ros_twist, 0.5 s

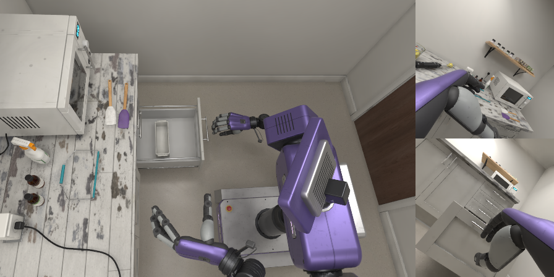R 318 -654 377, 68 0 -73, 73 0 68, 55, tips 26 41 217, 36 123 219, 7 123 219, -22 123 213, -48 127 191. L 631 -10 1185, 21 -92 -32, -98 -21 -5, 168, tips 26 18 216, 37 -182 218, 7 -183 219, -22 -184 213, -49 -181 180. Camera 669 167 2274, -13 -38 -92, -99 8 11

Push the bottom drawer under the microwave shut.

right_twist: {linear: {x: 0.001, y: 0.001, z: -0.010}, angular: {x: 0.00, y: -0.01, z: -0.01}}
right_gripper: {position: 0.055}
right_thumb: {thumb_x: 0.000, thumb_y: 0.000, thumb_z: 0.000}
right_index: {index_x: 0.000, index_y: 0.000, index_z: 0.000}
right_middle: {middle_x: 0.000, middle_y: 0.000, middle_z: 0.000}
right_ring: {ring_x: 0.000, ring_y: 0.000, ring_z: 0.000}
right_little: {little_x: 0.000, little_y: 0.000, little_z: 0.000}
left_twist: {linear: {x: 0.000, y: 0.000, z: 0.000}, angular: {x: 0.00, y: 0.00, z: 0.00}}
left_gripper: {position: 0.168}
left_thumb: {thumb_x: 0.000, thumb_y: 0.000, thumb_z: 0.000}
left_index: {index_x: 0.000, index_y: 0.000, index_z: 0.000}
left_middle: {middle_x: 0.000, middle_y: 0.000, middle_z: 0.000}
left_ring: {ring_x: 0.000, ring_y: 0.000, ring_z: 0.000}
left_little: {little_x: 0.000, little_y: 0.000, little_z: 0.000}
